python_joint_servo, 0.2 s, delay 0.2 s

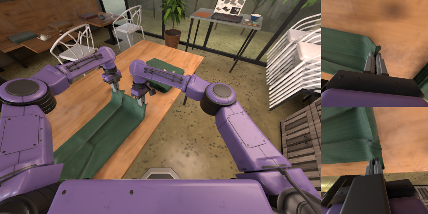R joints 92 -5 87 58 -44 -106 39, 508 110 96, -12 7 -99, 84 -53 -14, 6. L joints 105 31 62 60 -36 -105 -65, 617 285 97, -11 7 -99, 84 -52 -13, 8. Torso joints 685. Base. Head 0 54. Camera 123 0 591, 58 0 -81, 0 -100 0
right.servo_j([1.610, -0.091, 1.517, 1.014, -0.776, -1.857, 0.679])
right.gripper.move(0.006)
left.servo_j([1.833, 0.546, 1.074, 1.039, -0.630, -1.841, -1.142])
left.gripper.move(0.008)
torso.move(0.685)
base.move(0.000, 0.000, 0.000)
head.move(-0.001, 0.949)

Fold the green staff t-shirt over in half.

right.servo_j([1.657, -0.091, 1.524, 1.055, -0.717, -1.875, 0.731])
left.servo_j([1.903, 0.600, 1.054, 1.127, -0.599, -1.887, -1.099])
left.gripper.move(0.005)
